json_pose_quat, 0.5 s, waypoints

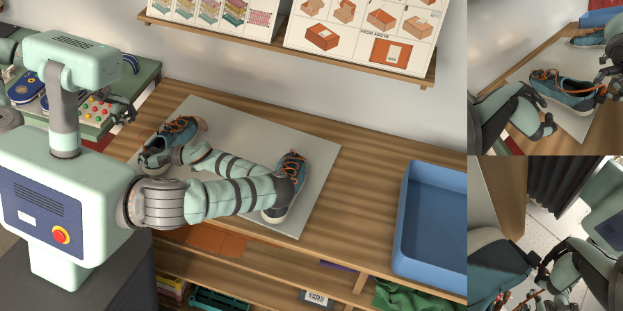R 394 34 115, 39 90 -20, -92 38 -6, 0, tips 15 30 91, 16 44 92, 6 38 52. L 453 138 138, -33 -34 -88, -90 41 17, 6, tips 15 -26 91, 15 -53 92, 5 -37 62. Base. Camera -445 -619 1123, 66 28 -70, 43 -90 5
{"right": {"position": [0.394, 0.034, 0.115], "rotation": [0.538, -0.447, 0.634, 0.329], "gripper": 0.000, "thumb": [0.015, 0.030, 0.091], "index": [0.016, 0.044, 0.092], "middle": [0.006, 0.038, 0.052]}, "left": {"position": [0.453, 0.138, 0.138], "rotation": [0.236, 0.540, -0.806, 0.052], "gripper": 0.006, "thumb": [0.015, -0.026, 0.091], "index": [0.015, -0.053, 0.092], "middle": [0.005, -0.037, 0.062]}, "base": [0.000, 0.000, 0.000]}

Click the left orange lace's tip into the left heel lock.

{"right": {"position": [0.394, 0.034, 0.111], "rotation": [0.538, -0.447, 0.634, 0.330], "thumb": [0.017, 0.036, 0.088], "index": [0.017, 0.040, 0.089], "middle": [0.006, 0.038, 0.053]}, "left": {"position": [0.457, 0.146, 0.154], "gripper": 0.023, "thumb": [0.013, -0.012, 0.091], "index": [0.013, -0.066, 0.092], "middle": [0.005, -0.037, 0.063]}}
